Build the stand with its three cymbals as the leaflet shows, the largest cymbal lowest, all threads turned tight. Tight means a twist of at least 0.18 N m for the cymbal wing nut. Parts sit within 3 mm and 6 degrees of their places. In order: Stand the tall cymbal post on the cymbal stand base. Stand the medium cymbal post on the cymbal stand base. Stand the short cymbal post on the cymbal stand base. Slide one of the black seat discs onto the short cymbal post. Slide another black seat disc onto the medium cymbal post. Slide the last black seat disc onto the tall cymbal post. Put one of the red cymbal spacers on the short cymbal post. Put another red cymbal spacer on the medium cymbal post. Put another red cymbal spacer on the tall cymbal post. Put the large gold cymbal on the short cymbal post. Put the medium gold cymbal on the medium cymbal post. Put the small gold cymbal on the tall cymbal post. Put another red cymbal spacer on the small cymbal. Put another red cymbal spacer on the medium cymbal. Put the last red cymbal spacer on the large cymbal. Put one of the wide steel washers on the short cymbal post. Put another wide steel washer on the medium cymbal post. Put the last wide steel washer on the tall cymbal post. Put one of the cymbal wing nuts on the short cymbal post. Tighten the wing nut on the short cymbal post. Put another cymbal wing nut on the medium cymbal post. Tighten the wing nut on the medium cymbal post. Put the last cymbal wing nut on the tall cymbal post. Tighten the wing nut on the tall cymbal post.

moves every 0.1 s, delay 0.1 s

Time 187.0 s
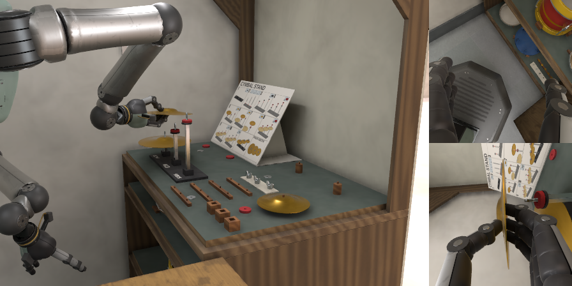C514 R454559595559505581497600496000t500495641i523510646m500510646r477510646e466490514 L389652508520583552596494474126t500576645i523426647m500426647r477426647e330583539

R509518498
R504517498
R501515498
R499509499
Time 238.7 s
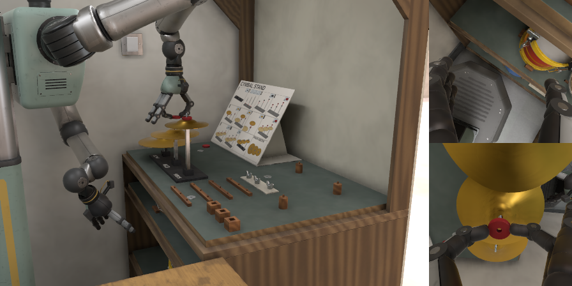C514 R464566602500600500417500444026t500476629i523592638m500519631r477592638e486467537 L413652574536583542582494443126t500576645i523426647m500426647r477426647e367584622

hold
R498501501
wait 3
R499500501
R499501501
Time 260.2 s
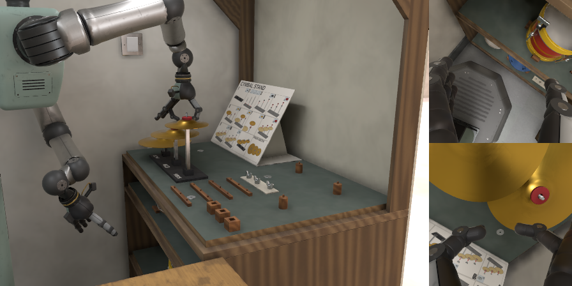C514 R468573632500600500407500536037t500472628i523603629m500526631r477602629e464477562 L400652568536583542582494443126t500576645i523426647m500426647r477426647e354584616

B505499511
B513497528
B520495544
B524495551
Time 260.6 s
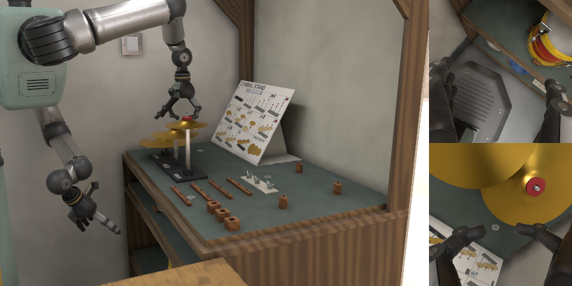C514 R467573643500600500404500529037t500472628i523603629m500526631r477602629e468477573 L403652574533583545586494449126t500576645i523426647m500426647r477426647e354584618

B522495548
B516496534
B507498516
hold
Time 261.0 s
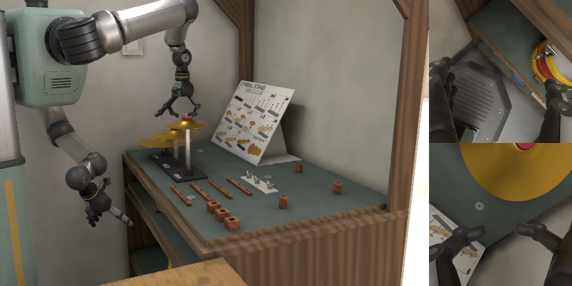C514 R465574658500600500402500519037t500472628i523603629m500526631r477602629e473477588 L408653583528583548591494459126t500576645i523426647m500426647r477426647e354584622

hold
hold
hold
hold
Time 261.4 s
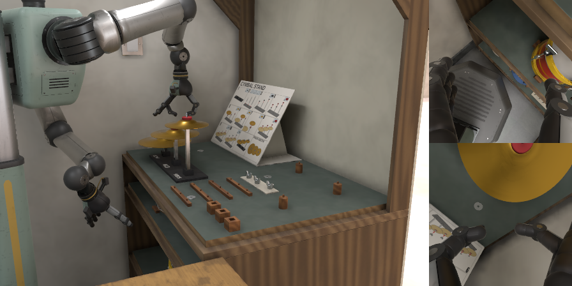C514 R464573657500600500402500519037t500472628i523603629m500526631r477602629e472477587 L407652582528583548591494458126t500576645i523426647m500426647r477426647e354584621

hold
hold
hold
hold
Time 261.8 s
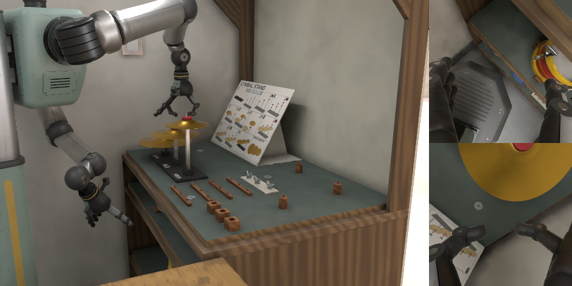C514 R464573657500600500402500519037t500472628i523603629m500526631r477602629e472477587 L408652582528583548591494458126t500576645i523426647m500426647r477426647e354584621

R508499501500503500500
R517500502500507500500
R527502503500511500500
R533505504500514500500
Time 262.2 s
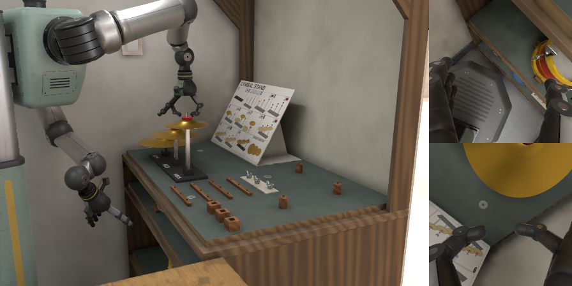C514 R471574659500600500404500528037t500472628i523603629m500526631r477602629e473478588 L408652582528583548591494458126t500576645i523426647m500426647r477426647e354584621

R529517504500512500500
R523531503500510499500
R514540502500506499500
R507541501500503499500
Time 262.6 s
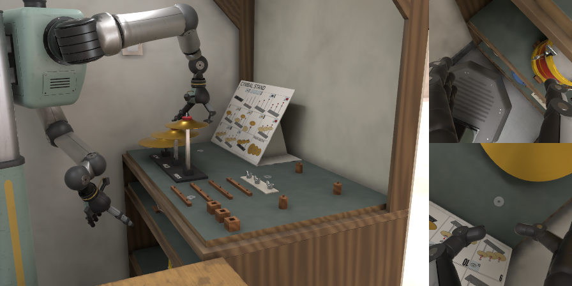C514 R482585661500600500409500542037t500472628i523603629m500526631r477602629e473488591 L408652582528583548591494458126t500576645i523426647m500426647r477426647e354584621

R502536500
R500528499501501500500
R499515499
hold
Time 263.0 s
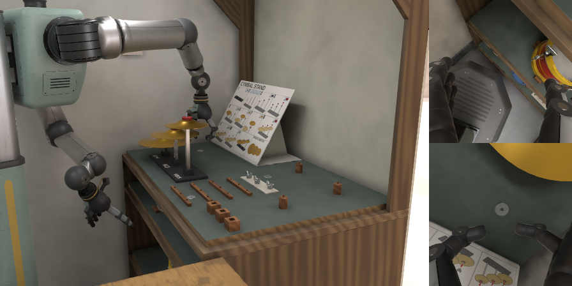C514 R483598661500600500410500544037t500472628i523603629m500526631r477602629e472497592 L408652582528583548591494458126t500576645i523426647m500426647r477426647e354584621

R499499500
hold
R498501500
R497508499
R495516498
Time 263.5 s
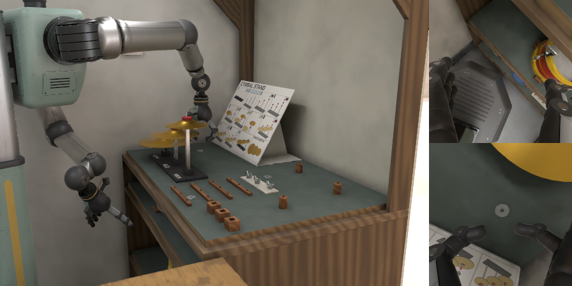C514 R482599661500600500410500544037t500472628i523603629m500526631r477602629e472498592 L408652582528583548591494458126t500576645i523426647m500426647r477426647e354584621

R495519498
R496519498
R497515498
R498510499e497505505
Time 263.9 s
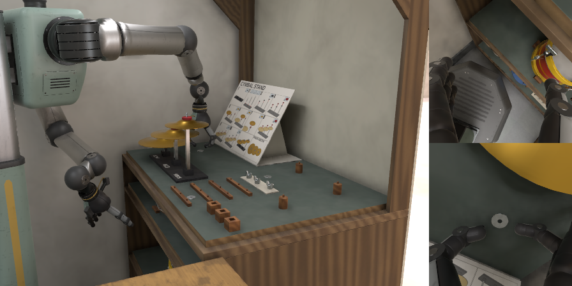C514 R481607660500600500410500544037t500472628i523603629m500526631r477602629e471503593 L408652582528583548591494458126t500576645i523426647m500426647r477426647e354584621

R499505499
hold
hold
Rt500502500m500499500
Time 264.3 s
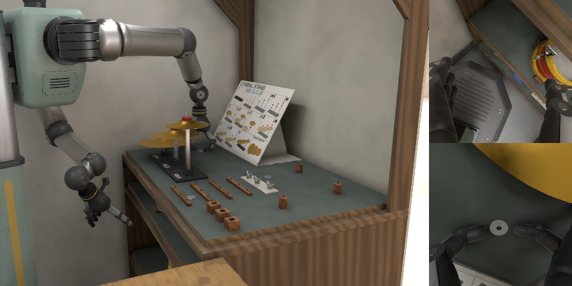C514 R481609660500600500410499544036t500472628i523603629m500526630r477602629e471503594 L408652582528583548591494458126t500576645i523426647m500426647r477426647e354584621

Rt500505501m500495501
hold
Rt500504500
Rt500503500m500495500
Rt500503500m500495500
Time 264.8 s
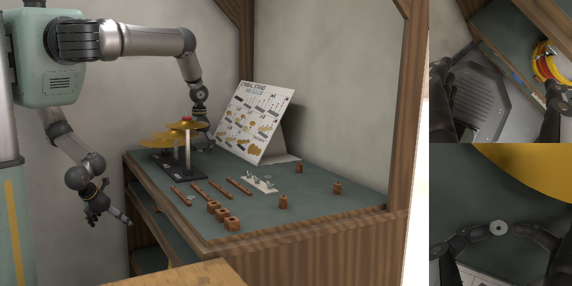C514 R481609660500600500410499544028t500476629i523603629m500522631r477602629e471503594 L408652582528583548591494458126t500576645i523426647m500426647r477426647e354584621

Rm500495500
Rt500503500m500495500
Rt500503500m500495500
Rt500504500m500495500
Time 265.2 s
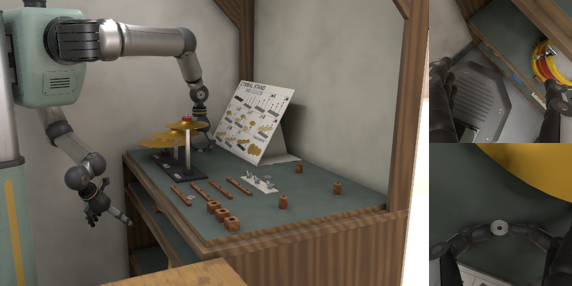C514 R481609660500600500410500544020t500479629i523603629m500516631r477602629e471503594 L408652582528583548591494458126t500576645i523426647m500426647r477426647e354584621

Rt500504500m500495500
Rt500500499m500498499
Rt500502498i500498502m500495497r500496503
Rt500503498i500494505r500494505
Rt500504498i500492507m500494497r500494505
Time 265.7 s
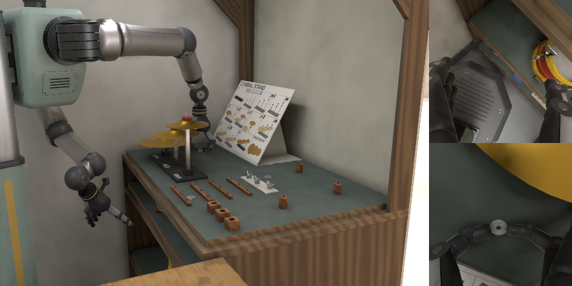C514 R481609660500600500410500544018t500479629i523602630m500515631r477600631e471503594 L408652582528583548591494458126t500576645i523426647m500426647r477426647e354584621

Rr500494505
Ri500494505r500494505
Ri500493505r500494505
hold
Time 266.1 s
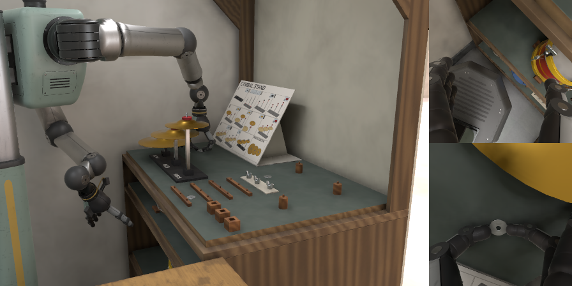C514 R481609660499600501410499544018t500479629i523598634m500515631r477598633e471503593 L408652582528583548591494458126t500576645i523426647m500426647r477426647e354584621

R500500499r500494505
R501495499i500494505
R501489499
R501482500i500493504
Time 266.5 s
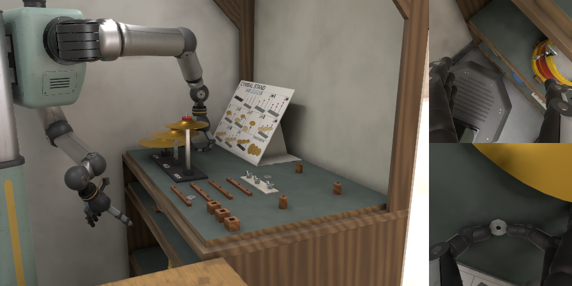C514 R481608660499600501410499544018t500479629i523593637m500515631r477593637e472501593 L408652582528583548591494458126t500576645i523426647m500426647r477426647e354584621

R501474501i500497502
R501465501i500498501
R500459500i500496502
R497455500499498500500i500497502
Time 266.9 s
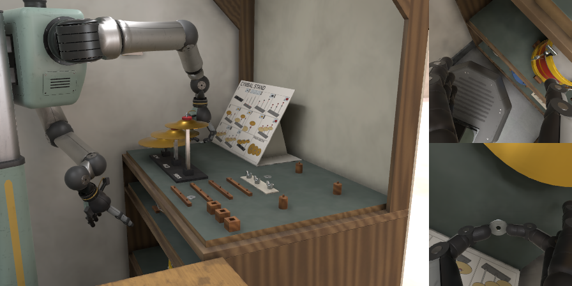C514 R482596661500600501410500544018t500479629i523588640m500515631r477591639e473493591 L408652582528583548591494458126t500576645i523426647m500426647r477426647e354584621

R493452499500495500500i500497502
R487453499500492500500
R481457497499489500500e495469495
R472464497499486500500
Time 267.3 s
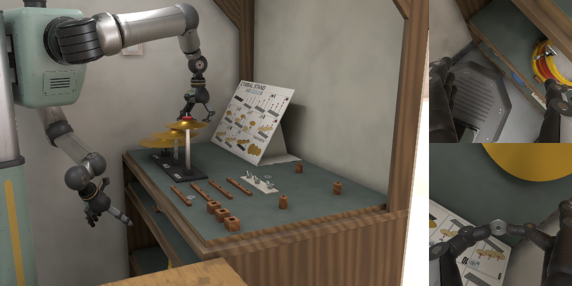C514 R478576660500600500407500536018t500479629i523585642m500515630r477591639e473480588 L408652582528583548591494458126t500576645i523426647m500426647r477426647e354584621

R466476496500486500500
R467492496500490500500
R475503497500495500500
R486506498
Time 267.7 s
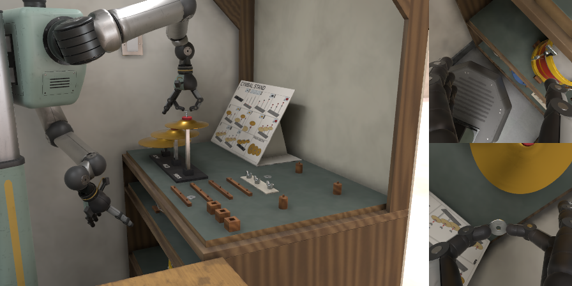C514 R465568658501600500402501519018t500479629i523585642m500515630r477591639e472475587 L407652582528583548591494458126t500576645i523426647m500426647r477426647e354584621

hold
R498500500500500501500
hold
B500500499
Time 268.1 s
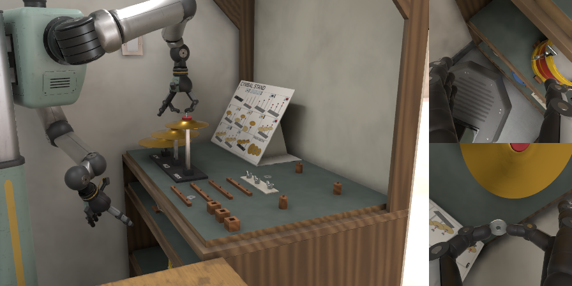C514 R463570658500600500402500518018t500479629i523585642m500515630r477591639e472475587 L408652582528583548591494458126t500576645i523426647m500426647r477426647e354584621

B495502489
B488504472
B481507455
B478508448
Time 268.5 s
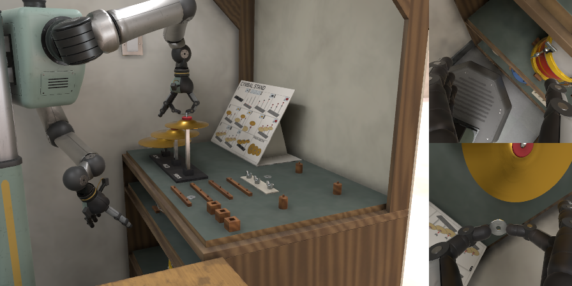C514 R466570651500600500403500524018t500479629i523585642m500515630r477591639e469475577 L406653578530583546588494454126t500576645i523426647m500426647r477426647e354584620

B479508451
B485506465
B492503482
hold
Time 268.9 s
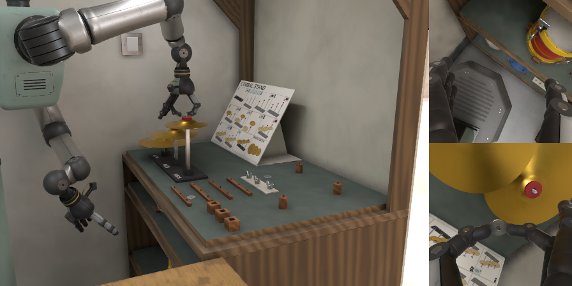C514 R467569632500600501407500536018t500479629i523585642m500515630r477591639e463475562 L399652568536583543582494443126t500576645i523426647m500426647r477426647e354584617

hold
hold
hold
R497497498
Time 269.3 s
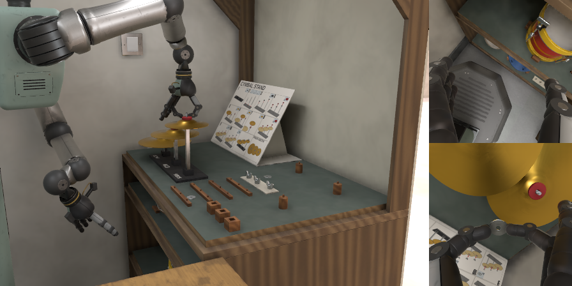C514 R469570633500600500407500536018t500479629i523585642m500515630r477591639e464475562 L400652569536583542582494443126t500576645i523426647m500426647r477426647e354584617

hold
hold
hold
hold
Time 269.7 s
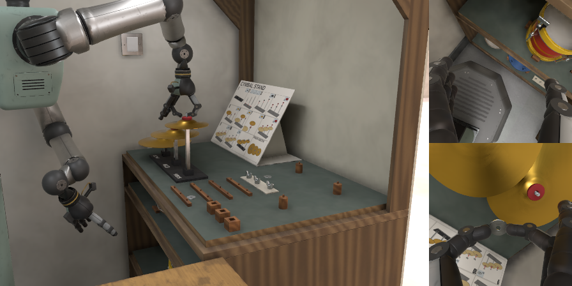C514 R468570633500600500407500536018t500479629i523585642m500515630r477591639e464475562 L400652569536583542582494443126t500576645i523426647m500426647r477426647e354584617

R487500500500495500500
R474501501500490500500
R466501502500487499500
R465502503500486499500
